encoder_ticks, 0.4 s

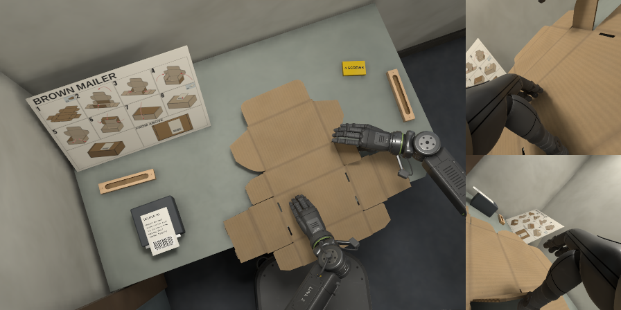R joints 30 25 -44 66 121 -47 -94, 532 -38 856, 18 60 -78, 22 75 63, 81, tips 13 -10 103, 18 89 104, 4 89 105, -11 90 102, -24 88 86. L joints -17 9 -40 105 -52 -64 72, 354 79 767, 24 8 -97, -92 -30 -25, 81, tips 12 12 103, 18 -89 104, 3 -91 105, -11 -90 102, -24 -88 86. Torso joints 799. Base. Camera 295 308 2092, 18 -2 -98, -9 -100 1
2388,2329,1545,2802,3422,1510,974,81,13,-10,103,18,89,104,4,89,105,-11,90,102,-24,88,86,1854,2153,1592,3248,1453,1322,2870,81,12,12,103,18,-89,104,3,-91,105,-11,-90,102,-24,-88,86,799,0,0,2048

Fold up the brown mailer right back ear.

2428,2283,1438,2822,3293,1620,1118,81,15,-9,104,18,89,104,3,89,106,-11,90,102,-24,88,86,1880,2144,1626,3269,1602,1272,2764,73,15,6,105,18,-89,104,3,-88,106,-11,-90,102,-24,-88,86,798,0,0,2048
